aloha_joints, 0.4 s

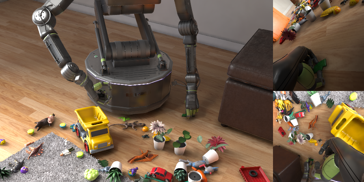R joints 23 49 -60 77 118 -41 60, 397 -167 288, -4 99 -10, 33 -8 -94, 13, tips 18 27 106, 17 66 108, 6 44 74, -10 40 66, -21 39 60. L joints 5 19 -46 23 13 20 22, 274 291 -4, 3 -1 -100, -96 27 -3, 11, tips 17 -28 106, 18 -64 108, 6 -44 69, -10 -40 62, -21 -39 55. Torso joints 9. Camera 1688 -386 1119, -82 21 -53, 23 97 3
[0.085, 0.335, -0.797, 0.407, 0.229, 0.354, 0.386, 0.11, 0.017, -0.028, 0.106, 0.018, -0.064, 0.108, 0.006, -0.044, 0.069, -0.010, -0.040, 0.062, -0.021, -0.039, 0.055, 0.399, 0.857, -1.048, 1.341, 2.063, -0.719, 1.041, 0.13, 0.018, 0.027, 0.106, 0.017, 0.066, 0.108, 0.006, 0.044, 0.074, -0.010, 0.040, 0.066, -0.021, 0.039, 0.060, 0.009]

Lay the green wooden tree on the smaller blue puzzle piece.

[0.086, 0.333, -0.797, 0.403, 0.229, 0.356, 0.386, 0.00, 0.017, -0.033, 0.104, 0.019, -0.054, 0.104, 0.006, -0.044, 0.065, -0.010, -0.041, 0.057, -0.021, -0.040, 0.053, 0.400, 0.857, -1.048, 1.341, 2.063, -0.719, 1.041, 0.59, 0.018, -0.004, 0.125, 0.015, 0.101, 0.125, 0.006, 0.044, 0.073, -0.010, 0.040, 0.066, -0.021, 0.039, 0.060, 0.009]
